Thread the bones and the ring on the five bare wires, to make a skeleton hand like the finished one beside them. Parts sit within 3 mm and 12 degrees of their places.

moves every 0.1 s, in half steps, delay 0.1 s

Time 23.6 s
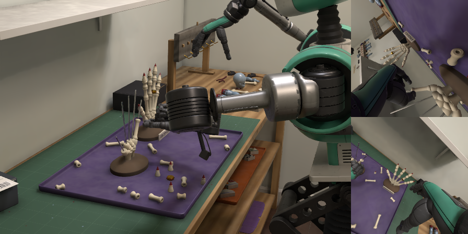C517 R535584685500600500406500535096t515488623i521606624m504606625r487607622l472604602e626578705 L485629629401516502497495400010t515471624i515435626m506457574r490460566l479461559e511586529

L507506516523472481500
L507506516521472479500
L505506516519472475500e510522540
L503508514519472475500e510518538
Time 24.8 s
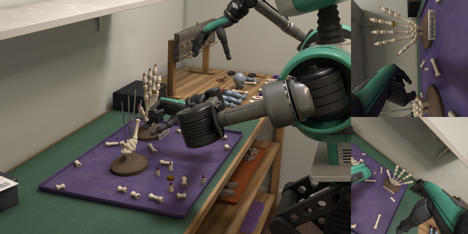C517 R535584685500600500406500535096t515488623i521606624m504606625r487607622l472604602e626578705 L486636635432563464560521423010t515471624i515435626m506457574r490460566l479461559e519601551

L499508514523470487500
L501508516525472489500e520508533
L501508518525472489500
L501506518527472489500e516500533
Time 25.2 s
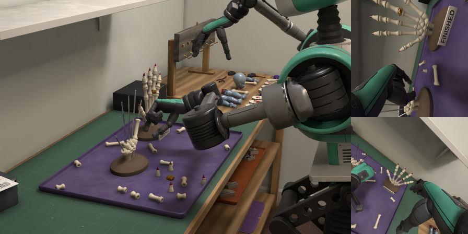C517 R535584685500600500406500535096t515488623i521606624m504606625r487607622l472604602e626578705 L487638638446575463577527442010t515471624i515435626m506457574r490460566l479461559e523603558

L501508518527472489500e510488532
L501506516525470489500e504476530
L501506514525470489500e504470530
L501508510523470487500e503472526
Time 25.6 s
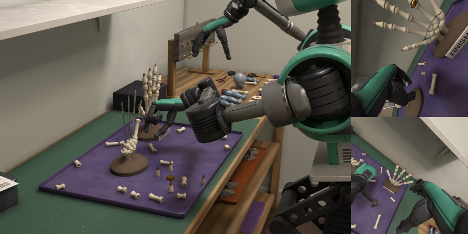C517 R535584685500600500406500535096t515488623i521606624m504606625r487607622l472604602e626578705 L487641642460586468589529465010t515471624i515435626m506457574r490460566l479461559e525600564

L498504508523470487500e503476524
L498506506523468487500e505482522
L498508504523468487500e505484518
L498508506521470485500e505484516
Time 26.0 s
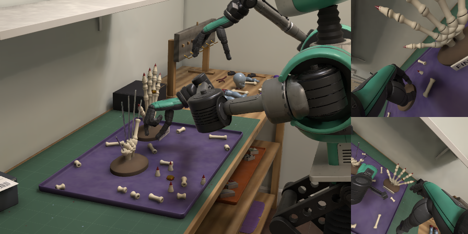C517 R535584685500600500406500535096t515488623i521606624m504606625r487607622l472604602e626578705 L487642644475594475597524491010t515471624i515435626m506457574r490460566l479461559e526595568

L498510504521472483500e503484514
L498512506523472483500e501482510
L496510504525470485500e498484504
L498514502523472485500e498490500
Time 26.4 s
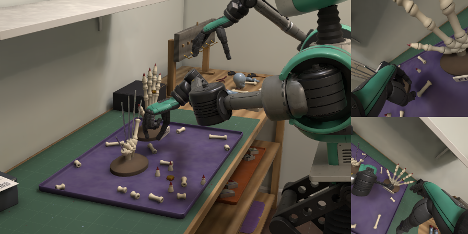C517 R535584685500600500406500535096t515488623i521606624m504606625r487607622l472604602e626578705 L488645645490599487598512515010t515471624i515435626m506457574r490460566l479461559e526592570

L498514500521476485500e496494496
L498512500517482487500e498498496
L498512498512486491500e498500496
L500508498506492496500
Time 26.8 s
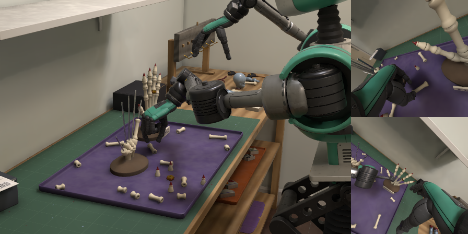C517 R535584685500600500406500535096t515488623i521606624m504606625r487607622l472604602e626578705 L488648646500600499596501529010t515471624i515435626m506457574r490460566l479461559e525591570

hold
L500500500
hold
hold
L502506500t501503500i500498500
